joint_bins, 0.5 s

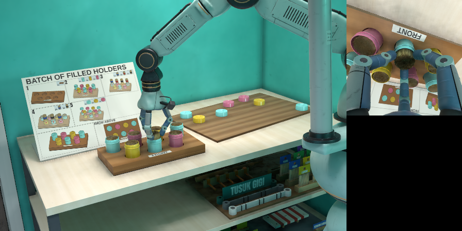R joints -48 51 75 -6 50 -27, 400 462 92, 1 1 -100, 20 98 1, 36, tips 0 -25 146, 23 13 146, -22 13 146. Torso joints 302. Base. Camera -816 958 602, 86 -40 -33, -44 -90 -5

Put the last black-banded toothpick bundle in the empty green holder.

135 113 147 129 124 120 82 128 117 130 141 135 131 115 135 132 128 128 128 128
